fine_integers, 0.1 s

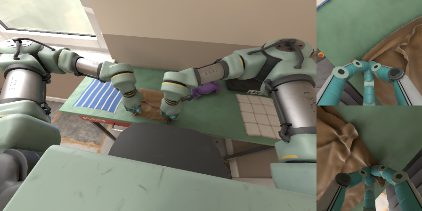R 361 3 764, 8 0 -100, -100 -1 -8, 0, tips 0 -5 148, 9 6 147, -5 4 147. L 365 175 763, 6 -2 -100, 100 1 6, 0, tips 0 5 147, 6 -5 146, -4 -3 145. Base. Head 10 56. Camera 96 14 1241, 55 10 -83, 17 -99 0
36067,316,76410,-21951,21701,-833,0,0,-478,14784,948,622,14722,-456,357,14731,36505,17533,76314,21699,21973,411,0,0,500,14746,565,-460,14608,-441,-276,14508,0,0,0,1727,9759

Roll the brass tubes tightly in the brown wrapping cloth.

36215,304,77543,-21955,21701,-826,4728,0,2815,12227,-2782,-1639,11177,3060,-1790,10986,36635,17442,77585,21735,21998,727,4454,0,-2726,12304,-2852,1626,11301,2794,1638,11267,7,3,-1,1724,9758
